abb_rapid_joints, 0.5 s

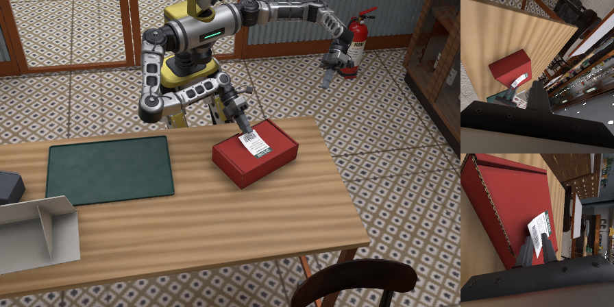R joints 74 35 -89 128 -160 91 -2, 474 -82 110, 82 4 -57, 57 3 82, 18. L joints 83 67 -72 96 121 -55 -92, 529 227 232, 43 -71 -56, 74 -8 67, 0. Torso joints 322. Base. Camera 1503 -979 1377, -55 44 -71, 58 81 5
T_ROB_R: MoveAbsJ [74.1,35.3,-88.7,127.9,-160.2,90.7,-2.0], vmax, fine, tool0;
T_ROB_R: g_MoveTo 18.2;
T_ROB_L: MoveAbsJ [83.5,67.3,-71.8,95.6,120.6,-55.0,-92.3], vmax, fine, tool0;
T_ROB_L: g_MoveTo 0.0;
Set_torso [321.5];
Set_base [0.0,0.0,0.0];

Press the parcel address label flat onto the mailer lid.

T_ROB_R: MoveAbsJ [73.7,35.7,-88.5,130.7,-160.1,92.8,-1.0], vmax, fine, tool0;
T_ROB_L: MoveAbsJ [83.4,67.3,-71.7,95.7,120.6,-54.9,-92.3], vmax, fine, tool0;
Set_base [-0.1,0.0,0.0];
